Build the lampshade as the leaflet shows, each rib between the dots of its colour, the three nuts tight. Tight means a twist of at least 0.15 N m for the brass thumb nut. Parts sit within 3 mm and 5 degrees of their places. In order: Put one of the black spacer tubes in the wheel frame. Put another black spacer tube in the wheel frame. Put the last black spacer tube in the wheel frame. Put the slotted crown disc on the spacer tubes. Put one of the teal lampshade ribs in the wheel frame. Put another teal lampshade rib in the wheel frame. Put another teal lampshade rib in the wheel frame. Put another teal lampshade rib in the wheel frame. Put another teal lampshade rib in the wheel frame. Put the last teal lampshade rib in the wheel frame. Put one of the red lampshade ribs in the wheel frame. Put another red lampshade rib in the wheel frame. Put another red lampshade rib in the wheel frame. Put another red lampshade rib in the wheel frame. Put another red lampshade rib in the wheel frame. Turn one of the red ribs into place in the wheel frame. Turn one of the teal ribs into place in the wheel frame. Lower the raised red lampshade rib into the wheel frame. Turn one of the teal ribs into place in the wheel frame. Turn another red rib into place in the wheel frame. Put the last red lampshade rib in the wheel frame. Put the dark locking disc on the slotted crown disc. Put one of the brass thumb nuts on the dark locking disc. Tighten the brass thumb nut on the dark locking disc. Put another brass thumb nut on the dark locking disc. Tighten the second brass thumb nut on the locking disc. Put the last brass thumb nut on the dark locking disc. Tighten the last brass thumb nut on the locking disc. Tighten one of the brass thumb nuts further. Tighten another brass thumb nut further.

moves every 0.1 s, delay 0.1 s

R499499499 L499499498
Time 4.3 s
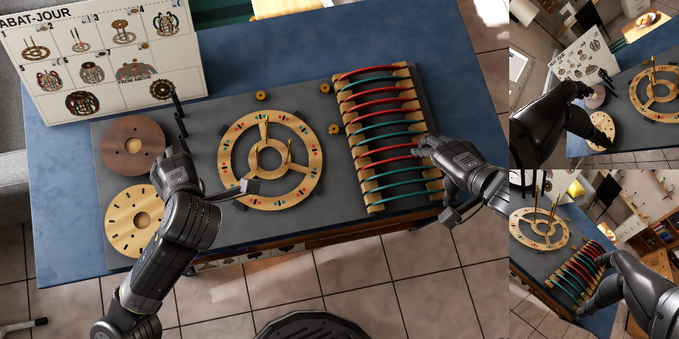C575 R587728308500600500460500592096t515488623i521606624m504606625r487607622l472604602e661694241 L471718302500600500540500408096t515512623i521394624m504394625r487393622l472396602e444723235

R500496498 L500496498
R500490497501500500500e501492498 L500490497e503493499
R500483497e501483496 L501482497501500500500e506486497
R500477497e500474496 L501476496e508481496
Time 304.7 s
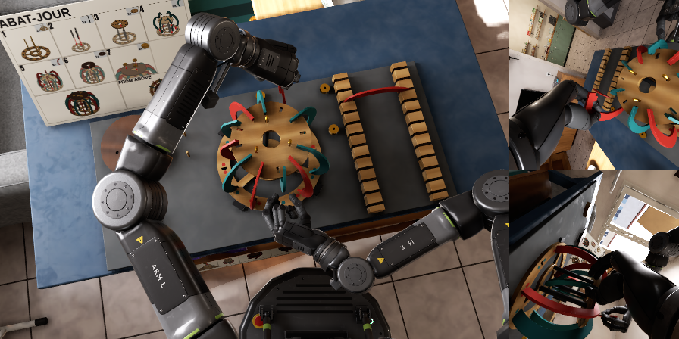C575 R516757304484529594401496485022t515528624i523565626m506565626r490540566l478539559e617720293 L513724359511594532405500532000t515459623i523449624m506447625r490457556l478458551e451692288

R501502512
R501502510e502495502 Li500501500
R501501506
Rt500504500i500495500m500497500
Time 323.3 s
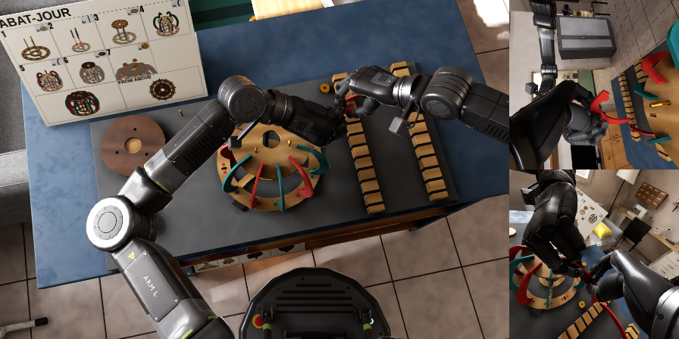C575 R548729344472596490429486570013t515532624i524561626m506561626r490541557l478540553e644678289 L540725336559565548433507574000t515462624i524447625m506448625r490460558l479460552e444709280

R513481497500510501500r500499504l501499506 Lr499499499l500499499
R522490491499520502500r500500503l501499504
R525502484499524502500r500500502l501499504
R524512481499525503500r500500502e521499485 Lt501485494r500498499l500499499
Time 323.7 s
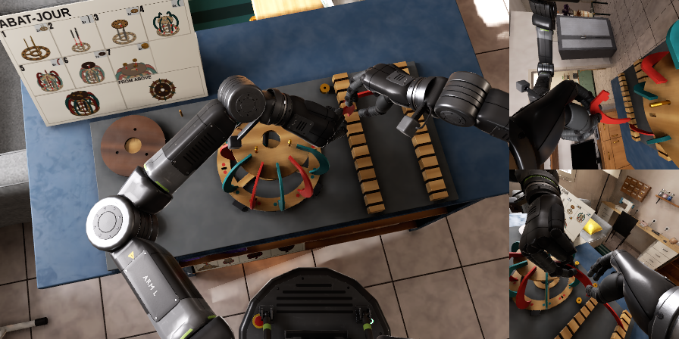C575 R555725342469595497447486584016t515531624i524562626m506562626r490540562l479539558e650670283 L540725336559564548433507574000t515462624i524447625m506448625r490459557l478459552e444709280

R523518479498527503500r500500502e525524488
R526521479498531503500r500500502e522530490
R526519480499531503500r500500502
R520514483499525503500
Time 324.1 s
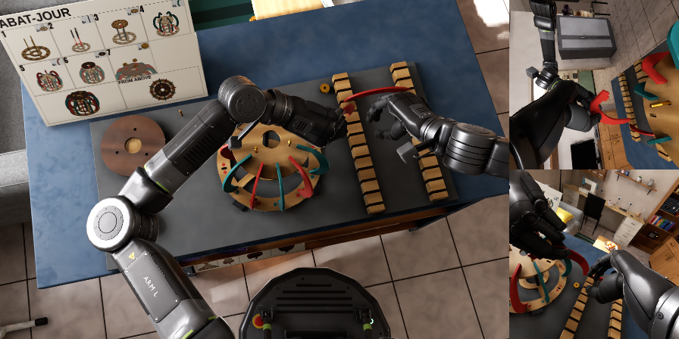C575 R564732334466594507481486597016t515531624i524562626m506562626r490540565l479539559e658678279 L540725336559565548433507574000t515463624i524447625m506448625r490457556l478458551e444709280

R513509489499517502500
R505504495
R501501498
hold
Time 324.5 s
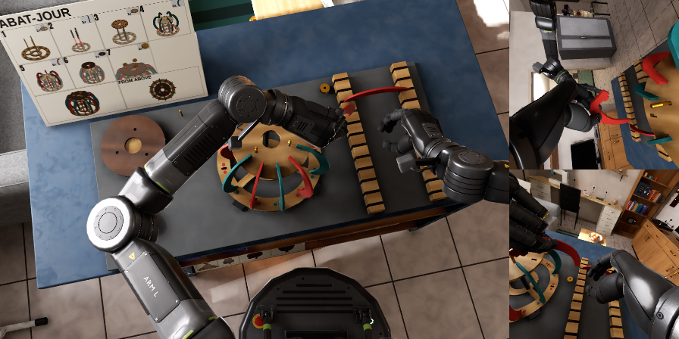C575 R569735331465593513502487599016t515531624i524562626m506562626r490540566l479539560e661682277 L540725336559565548433507574000t515463624i524447625m506448625r490457556l478458551e444709280

Lt500485495m500508495
R500499499
hold
L499499503499499501500
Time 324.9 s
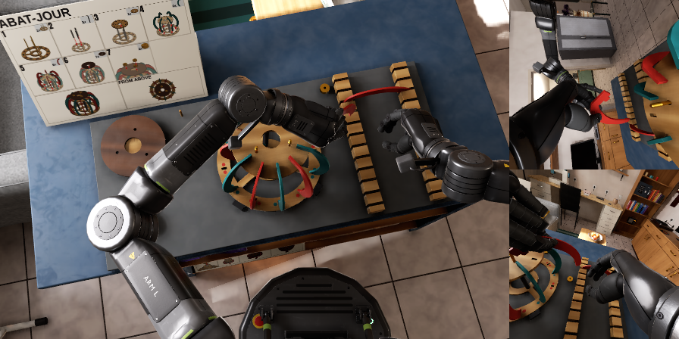C575 R569736331465593513501487599016t515531624i524562626m506562626r490540566l479539560e661682278 L540725336559565548433507574000t515463624i524447625m506448625r490457556l478458551e444709280

R500499499500501500500 L498499511496497502500
L498499521493495505500
L497500532490493507500
L495501538487491509500
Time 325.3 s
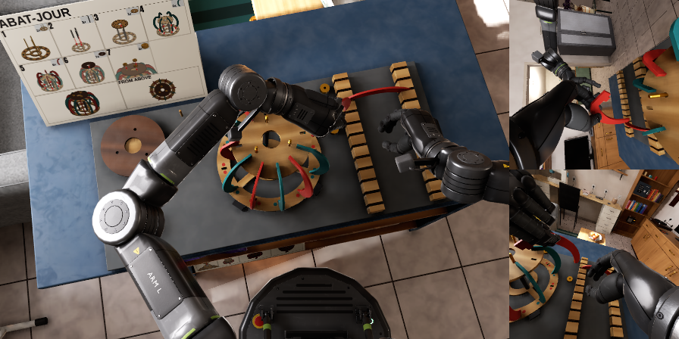C575 R569735331465593513502487599016t515531624i524562626m506562626r490540566l479539560e660682278 L539726344552572545428509569000t515463624i524447625m506448625r490457556l478458551e449706285

L491503540486490510500e530481521
L486506536485489510500e529480519
L480510530485488510500
L474515521485489511500
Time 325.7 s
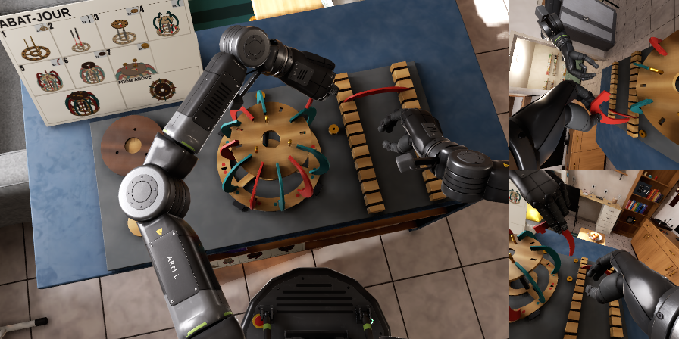C575 R569736331465593513502487599016t515531624i524562626m506562626r490540566l479539560e660682278 L534729358537586535418512557000t515463624i524447625m506448625r490457556l478458551e459700291

L469518513486490510500
L471524505488491509500
L476531499489493507500
L485531496491496505500
